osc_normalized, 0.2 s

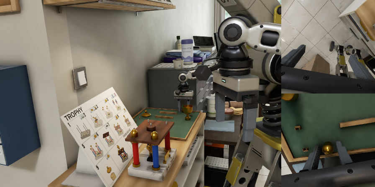R 137 -586 22, 1 1 -100, 87 -49 0, 41. L 342 344 305, 0 0 -100, 0 -100 0, 110. Base. Camera 629 843 535, -15 -96 -25, -98 17 -6

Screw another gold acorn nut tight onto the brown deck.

[0.000, 0.000, 0.000, 0.000, 0.000, 0.000, 0.26, 0.000, 0.000, 0.000, 0.000, 0.000, 0.000, -1.00, 0.000, 0.000, 0.000]
